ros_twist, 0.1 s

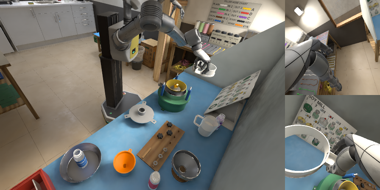R 679 -209 1022, 2 3 -100, 91 -41 1, 36, tips 14 24 134, 25 76 135, 7 76 135, -11 46 60. L 386 555 1196, 0 0 -100, -100 0 0, 104, tips 9 10 133, 25 -112 135, 7 -113 135, -11 -113 131. Base. Camera 518 -1115 1464, -19 74 -65, 95 30 7

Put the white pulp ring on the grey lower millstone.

right_twist: {linear: {x: -0.111, y: -0.199, z: 0.077}, angular: {x: 0.08, y: -0.03, z: 0.43}}
right_gripper: {position: 0.021}
right_thumb: {thumb_x: 0.000, thumb_y: 0.000, thumb_z: 0.000}
right_index: {index_x: 0.000, index_y: 0.000, index_z: 0.000}
right_middle: {middle_x: 0.000, middle_y: 0.000, middle_z: 0.000}
right_ring: {ring_x: 0.000, ring_y: 0.000, ring_z: 0.000}
left_twist: {linear: {x: 0.000, y: 0.000, z: 0.000}, angular: {x: 0.00, y: 0.00, z: 0.00}}
left_gripper: {position: 0.104}
left_thumb: {thumb_x: 0.000, thumb_y: 0.000, thumb_z: 0.000}
left_index: {index_x: 0.000, index_y: 0.000, index_z: 0.000}
left_middle: {middle_x: 0.000, middle_y: 0.000, middle_z: 0.000}
left_ring: {ring_x: 0.000, ring_y: 0.000, ring_z: 0.000}
cmd_vel: {linear: {x: 0.000, y: 0.000}, angular: {z: 0.00}}
